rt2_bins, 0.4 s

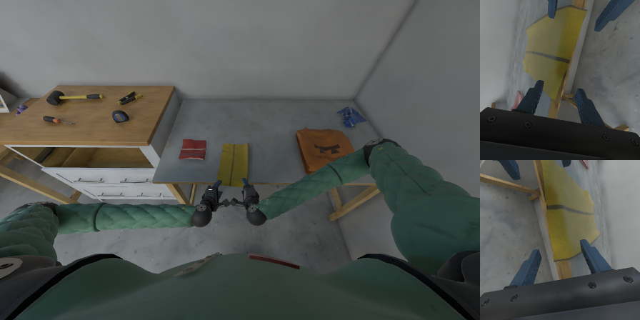R 530 -19 799, 86 23 -46, 47 0 88, 68. L 517 105 808, 84 -25 -49, -50 0 -87, 56. Base. Head 0 53. Camera 135 2 1553, 60 0 -80, 0 -100 0

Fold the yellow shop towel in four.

0 148 128 127 128 128 128 112 145 128 126 128 128 128 137 128 128 128 128 128
